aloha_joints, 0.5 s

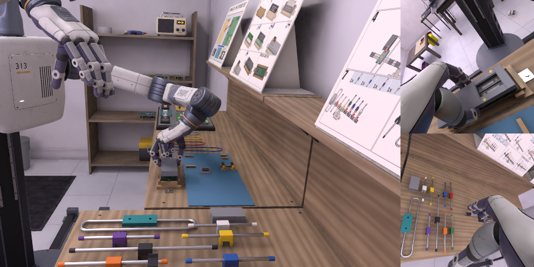R joints 99 55 -62 106 -104 98 -134, 542 -266 1115, 0 0 -100, 100 0 0, 96, tips 15 -12 123, 21 106 124, 4 106 125, -13 107 122, -28 104 102. L joints 72 27 -71 72 108 -105 -103, 522 127 829, 0 0 -100, 88 48 0, 41, tips 15 -19 125, 24 -75 126, 6 -75 125, -10 -43 56, -22 -42 51. Torso joints 595. Base. Camera 961 -731 1210, -35 89 -28, 92 38 5
[1.255, 0.468, -1.239, 1.249, 1.878, -1.841, -1.802, 0.43, 0.015, -0.019, 0.125, 0.024, -0.075, 0.126, 0.006, -0.075, 0.125, -0.010, -0.043, 0.056, -0.022, -0.042, 0.051, 1.722, 0.965, -1.081, 1.850, -1.816, 1.713, -2.343, 1.00, 0.015, -0.012, 0.123, 0.021, 0.106, 0.124, 0.004, 0.106, 0.125, -0.013, 0.107, 0.122, -0.028, 0.104, 0.102, 0.595, 0.000, 0.000, 0.000]

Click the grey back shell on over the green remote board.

[1.238, 0.463, -1.244, 1.231, 1.867, -1.840, -1.833, 0.28, 0.019, -0.061, 0.108, 0.022, -0.052, 0.120, 0.005, -0.053, 0.117, -0.010, -0.044, 0.056, -0.021, -0.041, 0.052, 1.722, 0.965, -1.081, 1.850, -1.816, 1.713, -2.343, 1.00, 0.015, -0.012, 0.123, 0.021, 0.106, 0.124, 0.004, 0.106, 0.125, -0.013, 0.107, 0.122, -0.028, 0.104, 0.102, 0.595, 0.000, 0.000, 0.000]
